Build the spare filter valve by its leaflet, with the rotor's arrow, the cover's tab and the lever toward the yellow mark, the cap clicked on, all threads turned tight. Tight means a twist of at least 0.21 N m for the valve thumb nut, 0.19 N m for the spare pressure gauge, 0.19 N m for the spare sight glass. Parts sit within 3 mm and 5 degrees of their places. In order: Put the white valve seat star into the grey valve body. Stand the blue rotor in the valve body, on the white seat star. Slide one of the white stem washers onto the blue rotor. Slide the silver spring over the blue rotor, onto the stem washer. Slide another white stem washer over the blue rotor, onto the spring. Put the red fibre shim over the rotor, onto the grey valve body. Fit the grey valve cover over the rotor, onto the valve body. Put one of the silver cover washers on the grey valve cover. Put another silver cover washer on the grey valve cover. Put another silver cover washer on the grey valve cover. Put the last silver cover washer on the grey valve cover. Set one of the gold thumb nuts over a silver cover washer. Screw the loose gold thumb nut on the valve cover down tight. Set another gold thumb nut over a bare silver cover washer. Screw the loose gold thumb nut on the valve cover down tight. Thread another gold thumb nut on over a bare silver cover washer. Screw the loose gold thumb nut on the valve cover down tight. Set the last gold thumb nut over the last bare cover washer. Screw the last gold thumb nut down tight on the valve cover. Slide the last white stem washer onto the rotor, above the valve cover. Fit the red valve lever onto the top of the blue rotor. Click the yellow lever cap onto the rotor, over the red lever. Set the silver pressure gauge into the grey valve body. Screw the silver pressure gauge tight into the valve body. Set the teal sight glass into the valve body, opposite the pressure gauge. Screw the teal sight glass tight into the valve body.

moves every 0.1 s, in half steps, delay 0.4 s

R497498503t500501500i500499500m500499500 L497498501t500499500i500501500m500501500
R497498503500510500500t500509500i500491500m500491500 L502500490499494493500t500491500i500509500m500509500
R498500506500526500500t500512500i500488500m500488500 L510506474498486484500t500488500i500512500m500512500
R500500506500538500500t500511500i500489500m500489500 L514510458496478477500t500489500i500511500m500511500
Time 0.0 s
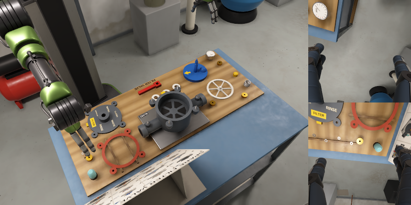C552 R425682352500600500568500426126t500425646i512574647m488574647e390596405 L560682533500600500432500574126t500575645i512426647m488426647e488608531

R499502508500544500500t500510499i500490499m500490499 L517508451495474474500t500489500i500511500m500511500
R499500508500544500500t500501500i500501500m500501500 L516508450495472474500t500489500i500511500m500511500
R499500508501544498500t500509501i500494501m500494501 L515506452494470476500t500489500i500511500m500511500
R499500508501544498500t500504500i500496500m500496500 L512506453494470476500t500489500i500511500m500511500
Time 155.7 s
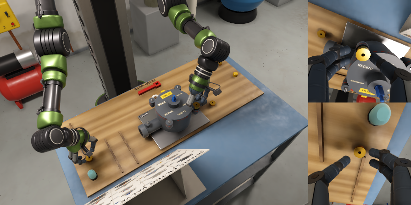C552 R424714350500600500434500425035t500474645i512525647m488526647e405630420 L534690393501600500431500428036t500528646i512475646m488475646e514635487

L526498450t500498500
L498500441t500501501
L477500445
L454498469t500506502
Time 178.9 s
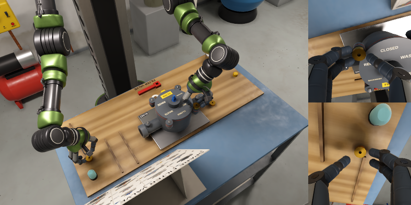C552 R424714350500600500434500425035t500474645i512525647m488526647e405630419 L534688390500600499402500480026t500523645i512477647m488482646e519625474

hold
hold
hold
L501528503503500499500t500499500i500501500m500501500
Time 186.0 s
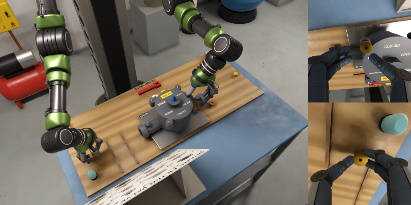C552 R431716352500600500437500422018t500482645i512517646m488516646e408630420 L538683394500600501406501466035t500527645i512474646m488474647e519629479

R610446533501486498500 L533518537500458500500
R610446533501484498500 L533520537500458500500
R610446533500484500500 L532524534500458500500
R610446533500484500500 L530528533500458500500
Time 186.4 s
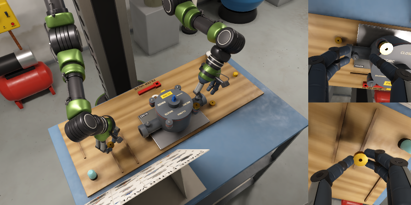C552 R451706358499600500445499416018t500482645i512517646m488516646e416632425 L545686401500600500418500442036t500527645i512474646m488474647e519634488

R610446533500484500500 L527532530501458498500
R610446533501484498500 L525536529501458498500
R608448532501484498500 L522542526499458497500
R606450532501486498500 L520548525498458499500
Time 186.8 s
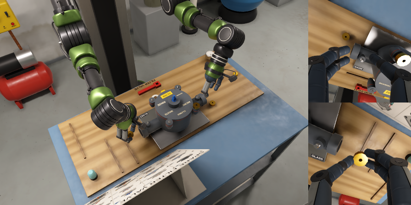C552 R471696364500600500454500411018t500482645i512517646m488516646e425631426 L551690407499600501437500422036t500527645i512474646m488474647e518638495

R596458530500486500500 L517556522498456499500
R578468525500488500500 L514562519500458500500
R547480517 L508568512501460498500
R520490508 L503566508501466498500
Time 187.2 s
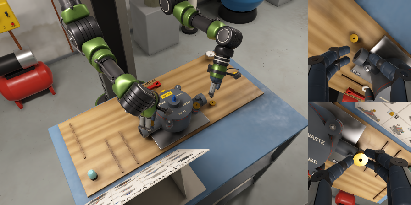C552 R491687369500600500463500407018t500482645i512517646m488516646e436625425 L556696412500600501460501409036t500527645i512474646m488474647e516641500

L500544504499478497500
hold
L497502501
hold
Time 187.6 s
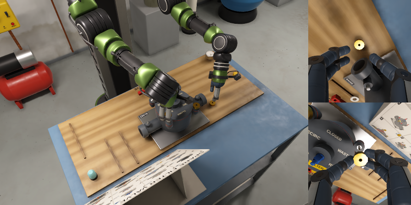C552 R507681374499600500470500405018t500482645i512517646m488516646e445618423 L559708415499600501485501401036t500527645i512474646m488474647e514643504

hold
hold
hold
R496498500 L498498499
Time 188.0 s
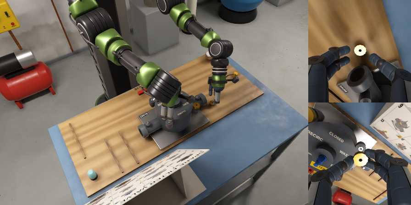C552 R507681374500600500470500405018t500482645i512517646m488516646e446618423 L560713416500600501495501400036t500527645i512474646m488474647e513643505

L496500499
hold
hold
R497498503
hold
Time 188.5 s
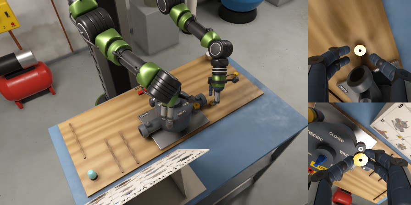C552 R507681374500600500470500405018t500482645i512517646m488516646e445618423 L560714416500600500495500400036t500527645i512474646m488474647e513643505

hold
R497518501t500509497m500491497
R498536499
R498540499
R498532499
R497524501
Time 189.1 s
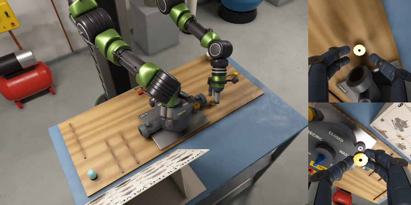C552 R507681374500600500470500405018t500482645i512517646m488516646e445618423 L559714415500600500495500400036t500527645i512474646m488474647e513643504

R497520503
hold
hold
R497500503
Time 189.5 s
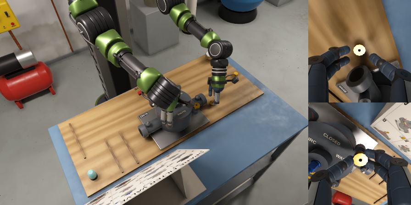C552 R507687373500600500470500405018t500482645i512517646m488516646e446617422 L559714415500600500495500400036t500527645i512474646m488474647e513643504

hold
hold
R497500501501542498500
R498500499500586500500
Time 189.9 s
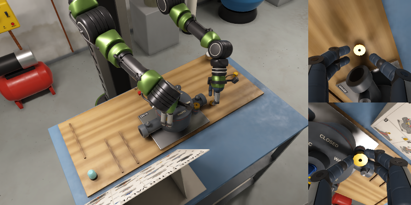C552 R507690373500600500470500405018t500482645i512517646m488516646e446616421 L559714415500600500495500400036t500527645i512474646m488474647e513643504

R498500499500616500500
R497500501501618498500
R497500501501584498500
Rt500508498i500494499m500494498
Rt500503499i500498499m500498499
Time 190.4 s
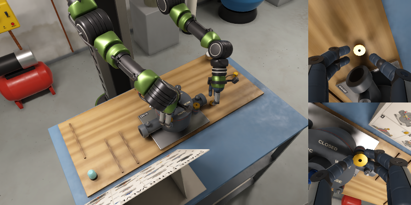C552 R507690373500600500449500414018t500481645i512516646m488516646e443621424 L559714415500600500495500400036t500527645i512474646m488474647e513643504

R497498501t500499500i500501500m500501500
Rt500498500i500502500m500502500
Rt500497500i500503500m500503500
Rt500496500i500504500m500504500
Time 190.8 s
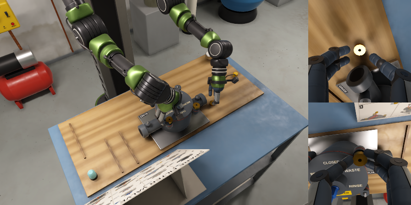C552 R507690373500600501412500453018t500481645i512516646m488515646e437629431 L559714415500600500495500400036t500527645i512474646m488474647e513643504

Rt500494500i500506500m500507500
Rt500497500
Ri500504500
R498498499
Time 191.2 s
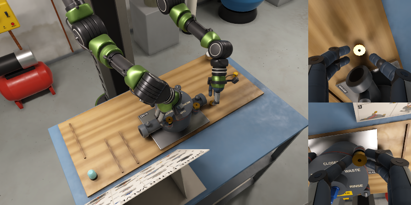C552 R507690373500600500411500454023t500478645i512519646m488518646e436630432 L559714415500600500495500400036t500527645i512474646m488474647e513643504

R492496482
R483496463
R469496453
R455498461
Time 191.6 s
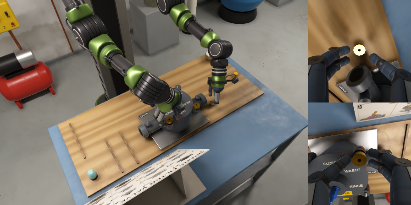C552 R507690373500600500411500454033t500474645i512524646m488524646e436630432 L559714415500600500495500400036t500527645i512474646m488474647e513643504

R443498486
R440500515t500505499
R461500545500500500500t500505499 L497496503
R489500560t500502500
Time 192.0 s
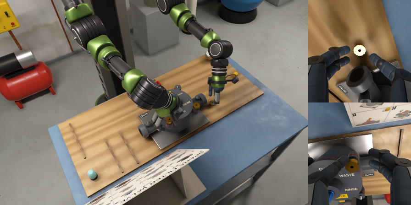C552 R504689367500600500411500453038t500470646i512525646m488524646e436628428 L560714415500600500495500400036t500527645i512474646m488474647e513643504

R522500558
R540500544t500498500
R553502517t500497501
R555500487t500495501
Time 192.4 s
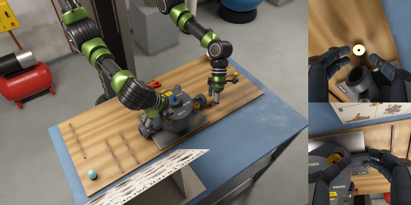C552 R496689369500600500411500454031t500476645i512525646m488524646e431632431 L559714415500600500495500400036t500527645i512474646m488474647e513643504

R533498461t500495501
R501498449
R473498450
R455498461
